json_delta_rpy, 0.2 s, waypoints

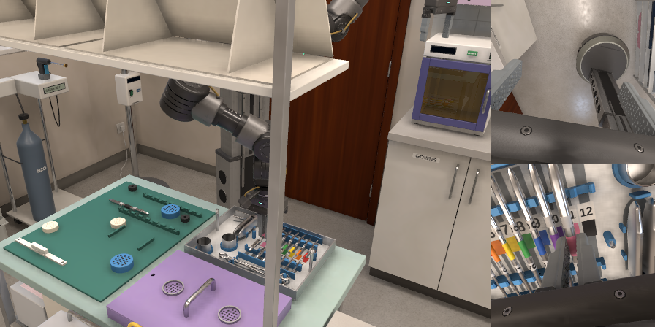R 483 -328 48, 0 -1 -100, -91 -42 0, 10. L 400 411 510, 0 0 -100, 0 -100 0, 110. Base. Camera 1314 -957 760, -75 50 -43, 55 83 1

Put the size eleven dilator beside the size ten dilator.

{"right": {"position": {"x": -0.9, "y": 0.0, "z": -12.1}, "rotation": {"roll": 0.0, "pitch": 0.0, "yaw": 0.1}, "grip": 0.00}, "left": {"position": {"x": 0.0, "y": 0.1, "z": 0.0}}, "base": {"forward": 0.1, "left": -0.1, "turn_left": 0.0}}
